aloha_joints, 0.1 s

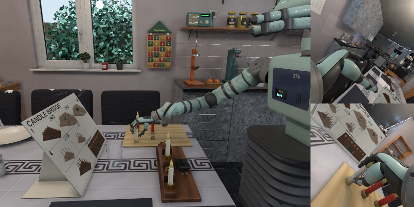R joints 44 36 -34 74 17 -45 62, 685 -243 58, 42 0 -91, 91 0 42, 29, tips 12 18 104, 20 60 105, 5 60 105. L joints 14 77 34 138 69 -85 156, 457 356 504, 85 -51 -15, -52 -86 -4, 81, tips 13 10 103, 18 -89 104, 3 -89 105. Torso joints 233. Base. Camera 637 672 464, -5 -96 -26, -100 5 2
[0.247, 1.336, 0.599, 2.409, 1.199, -1.483, 2.731, 1.00, 0.013, 0.010, 0.103, 0.018, -0.089, 0.104, 0.003, -0.089, 0.105, 0.764, 0.625, -0.597, 1.294, 0.305, -0.783, 1.081, 0.36, 0.012, 0.018, 0.104, 0.020, 0.060, 0.105, 0.005, 0.060, 0.105, 0.233, 0.000, 0.000, 0.000]

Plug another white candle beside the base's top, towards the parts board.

[0.247, 1.336, 0.599, 2.409, 1.199, -1.483, 2.730, 1.00, 0.013, 0.010, 0.103, 0.018, -0.089, 0.104, 0.003, -0.089, 0.105, 0.763, 0.625, -0.596, 1.297, 0.304, -0.786, 1.082, 0.32, 0.012, 0.021, 0.104, 0.020, 0.058, 0.105, 0.005, 0.058, 0.105, 0.233, 0.000, 0.000, 0.000]
